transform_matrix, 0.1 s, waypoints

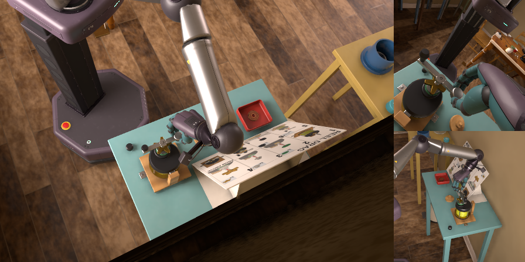R 554 -130 1002, -6 -6 -100, -96 27 4, 18, tips 15 32 124, 23 64 125, 6 65 125, -10 43 56, -22 42 51. Base. Camera 686 -430 1891, -10 36 -93, 83 55 12
matrix: -0.265 -0.962 -0.061 0.554 -0.962 0.268 -0.060 -0.130 0.074 0.043 -0.996 1.002; gripper: 0.018; thumb: 0.015 0.032 0.124; index: 0.023 0.064 0.125; middle: 0.006 0.065 0.125; ring: -0.010 0.043 0.056; little: -0.022 0.042 0.051
base: 0.000 0.000 0.000

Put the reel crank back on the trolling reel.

matrix: -0.265 -0.962 -0.061 0.553 -0.961 0.269 -0.062 -0.130 0.076 0.043 -0.996 0.991; gripper: 0.003; thumb: 0.018 0.055 0.115; index: 0.022 0.052 0.121; middle: 0.006 0.050 0.118
